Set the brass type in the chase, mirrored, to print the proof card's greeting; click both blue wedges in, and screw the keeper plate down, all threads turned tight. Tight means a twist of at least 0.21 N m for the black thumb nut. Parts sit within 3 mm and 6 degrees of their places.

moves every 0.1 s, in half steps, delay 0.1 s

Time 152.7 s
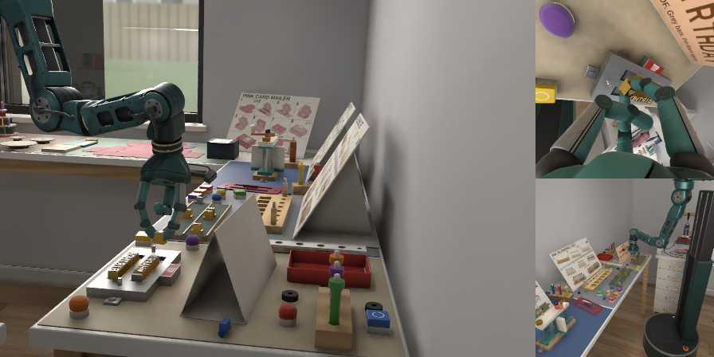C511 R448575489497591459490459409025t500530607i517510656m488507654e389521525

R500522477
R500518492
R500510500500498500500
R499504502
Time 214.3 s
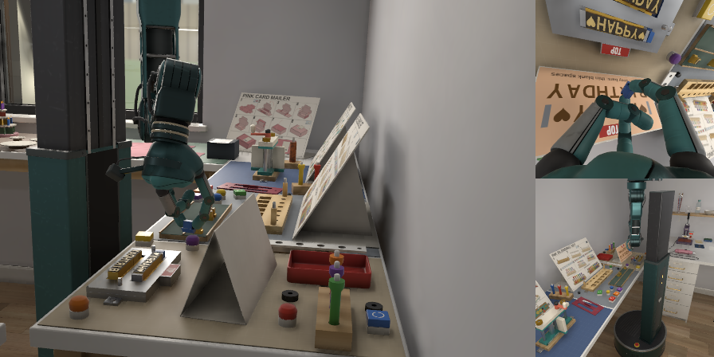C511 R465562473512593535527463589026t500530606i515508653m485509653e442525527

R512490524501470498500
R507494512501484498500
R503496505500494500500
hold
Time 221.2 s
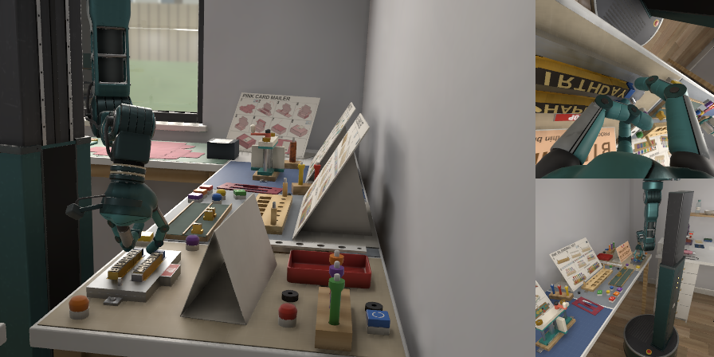C511 R438583486502592539511461591037t500530606i523513652m478513652e412526540

Rm503498502
Rm503498501
Rm501499500
Rm499500499
hold
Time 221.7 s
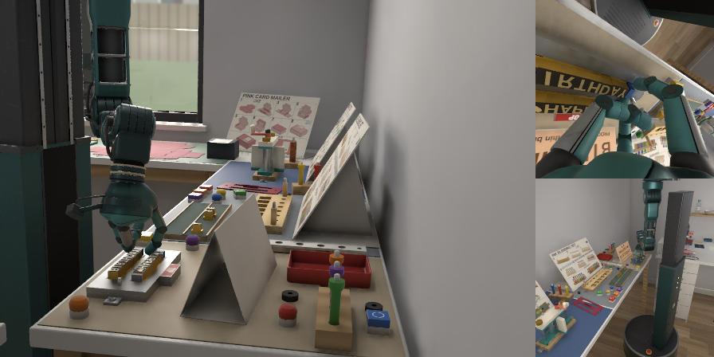C511 R438583486502592539511461591034t500530606i520512653m481511653e412526540

hold
hold
R500486500
R498472499
R488472499
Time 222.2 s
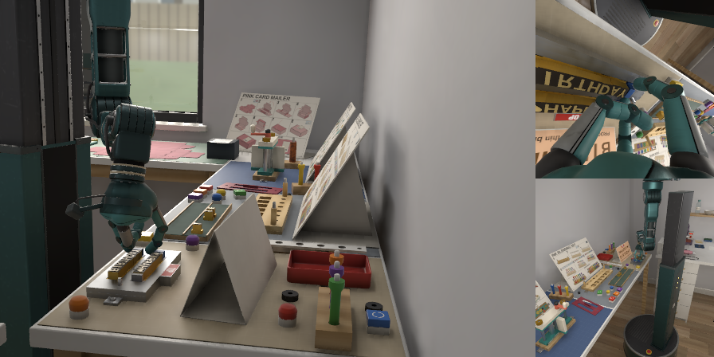C511 R438581486502592539511461591034t500530606i520512653m480512653e412526540

R477482500
R475496499
R477506500
R485512500
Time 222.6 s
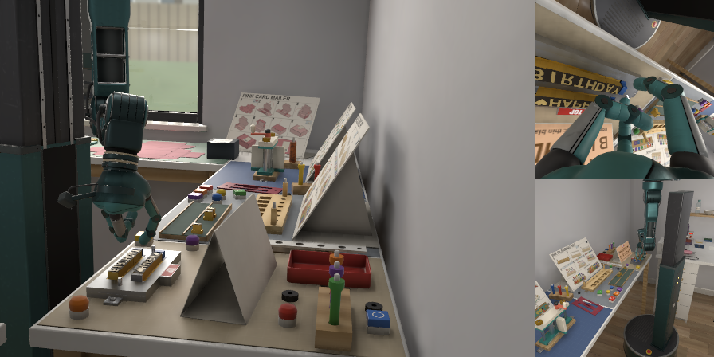C511 R434578486502592539511461591034t500530606i520512653m480512653e412526541

R493514502
R499514502
R501514502
R499518502m498501501
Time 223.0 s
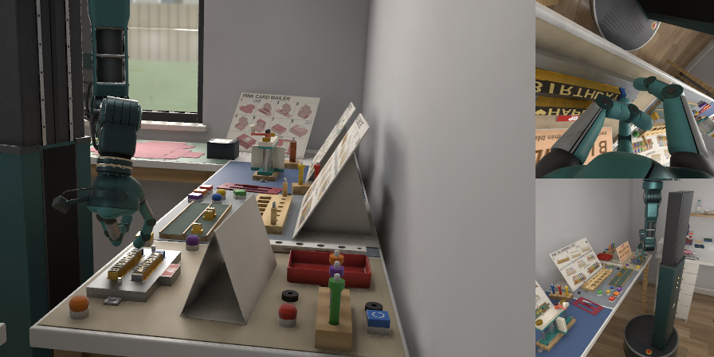C511 R433580486502592539510461591034t500530606i520512653m481511652e411526542

R499520504m497502502
Rm496503503
Rm498501503
Rm500500503
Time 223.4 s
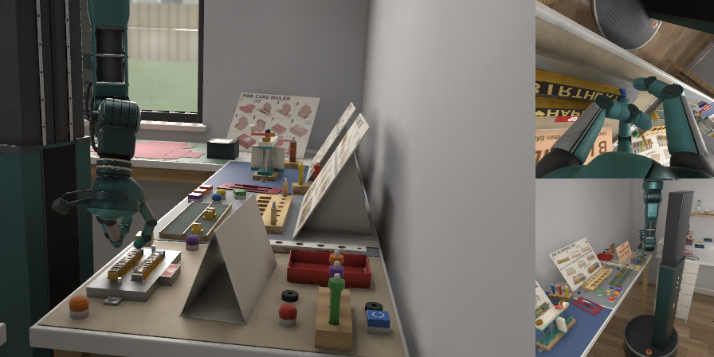C511 R433581486503592539510461591034t500530606i520512653m480511650e411526542

Rm502499502
R499514502m504498502
R500502500m505497502
R499488498m506496501
R499478498m504498502
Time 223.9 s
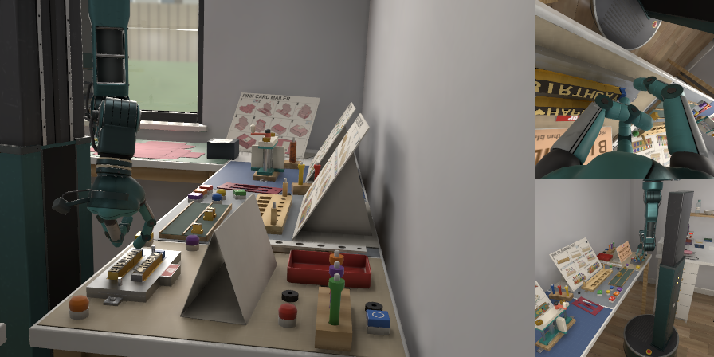C511 R433580486503592539510461591031t500530606i520512653m484509652e411526542

R498472499m499501501
R499480502m495503501
R499492502m495503500
hold
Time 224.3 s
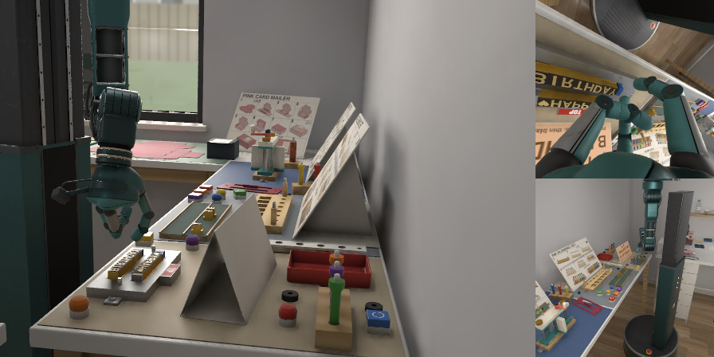C511 R433576486502592539511461591033t500530606i520512653m482511653e411526541

R501500498
hold
hold
hold
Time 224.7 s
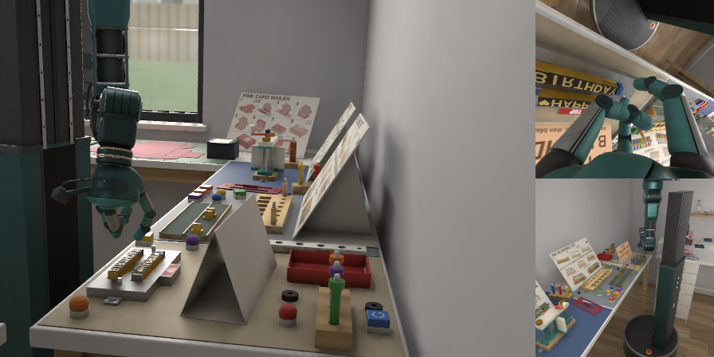C511 R433576486502592539511461591034t500530606i520512653m480512653e412526541

hold
R500482500
R500464500
R501454498
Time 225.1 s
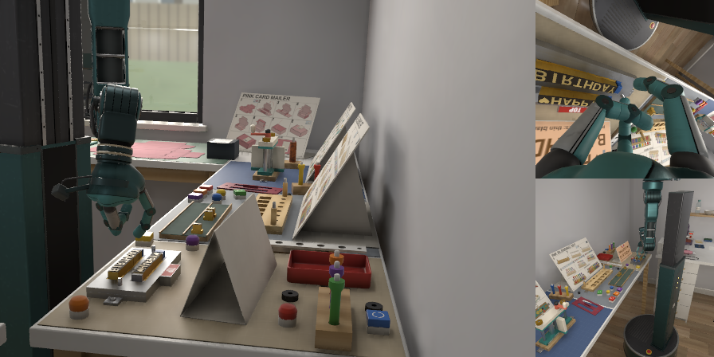C511 R433572486502592539511461591034t500530606i520512653m480512653e412526541

R500454500
R500464500
R500478500
R502490501
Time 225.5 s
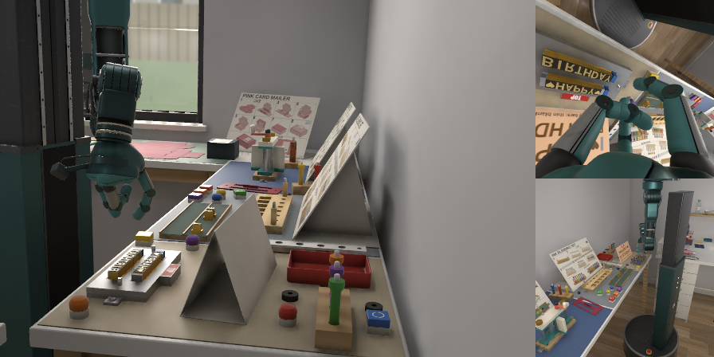C511 R433565486502592539511461592034t500530606i520512653m480512653e412526539

hold
R500500500
hold
Rt500499501m499500500
Rt500491516i507504502m492505502
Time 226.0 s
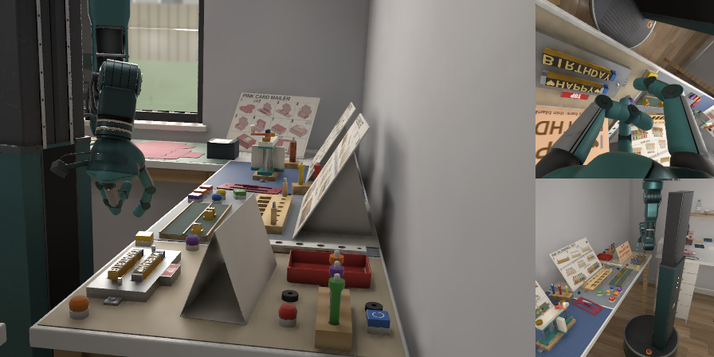C511 R433564486502592539511461591034t500530606i520512653m480512653e412526539

Rt500458544i524514505m475514505
Rt500419548i542524502m459524502
Rt500405528i544525497m456525497
Rt500431506i531518495m469518495
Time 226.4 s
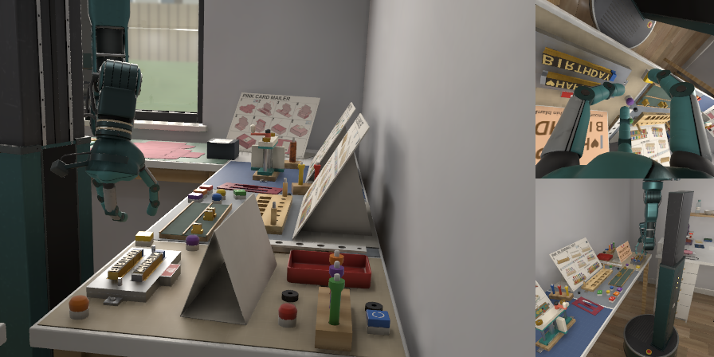C511 R433565486502592539511461591100t500456658i557533657m443533657e412526539

Rt500461495
Rt500484496
Ri502501499m498501499
hold
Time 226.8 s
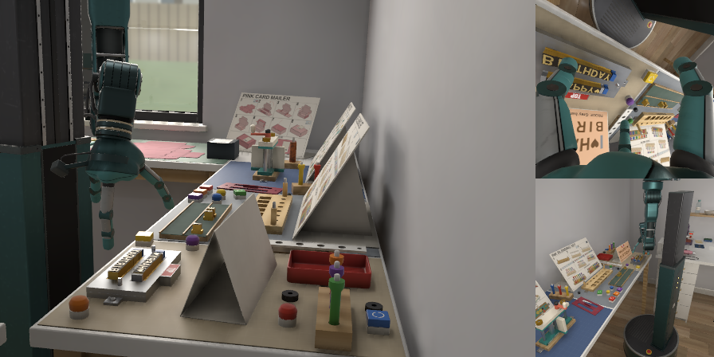C511 R433565486502592539511461591148t500417653i572542653m427542653e412526539

hold
R513494497493508496500t500505500i498499500m502499500
R531488494487520494500t500513500i493496500m507496500
R558478493482536491500i490494500m510494500
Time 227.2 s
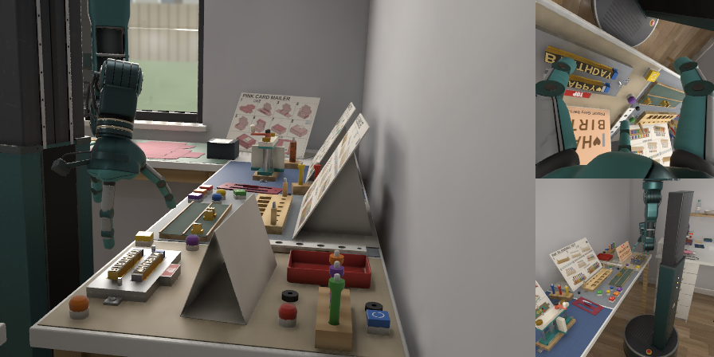C511 R436563485506594535516465592143t500422653i570540653m430540653e412526539

R583468498481552486500t500509499i491495499m509495499
R608460515480566476500t500505499i491495499m509495499
R620458533480576468500t500504500i491495500m509495500
R615468556488580459500t500505500i489494500m511494500
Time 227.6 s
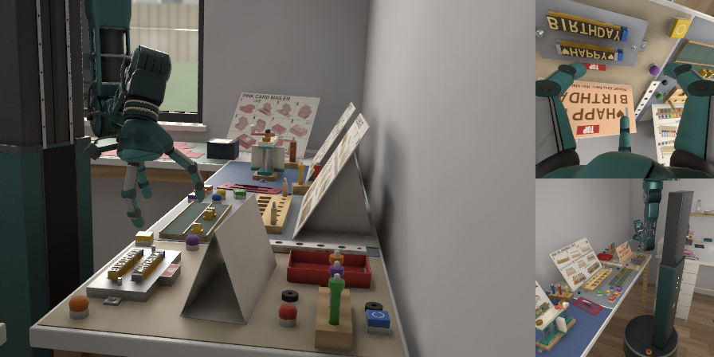C511 R457556487531594513550473582117t500432652i558533652m442533652e412526542

R602480574496578453500t500506500i489494500m511494500
R588490586507570452500t500507500i490494500m510494500
R577496591517564453500t500508500i490494500m510494500
R568502599531558456500t500508500i489494499m511494499
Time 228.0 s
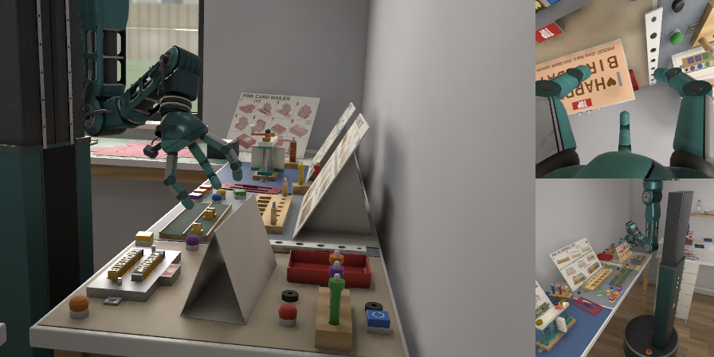C511 R477553503559580490573452549093t500440652i545526652m455526652e404525548

R559506609540556461500t500508500i490494495m510494495
R551508618550552468500t500508500i490494490m510494490
R542508619556546476500t500509500i489494485m511494485
R534508619560542485500t500512495i490494489m510494489
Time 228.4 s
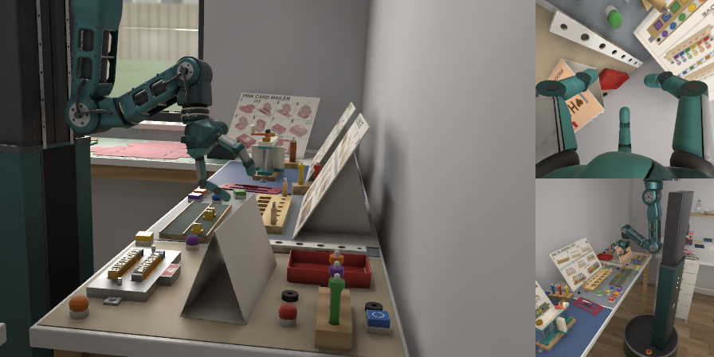C511 R488553526572568487569427502064t500451652i531518643m469518643e398525546

R528508619563538496500t500512491i491495494m510494494
R523506620564538507500t500511488i491495498m509495498
R523504622564538515500t500512488i490494499m510494499
R520506626561542527500t500510493i495497500m505497500
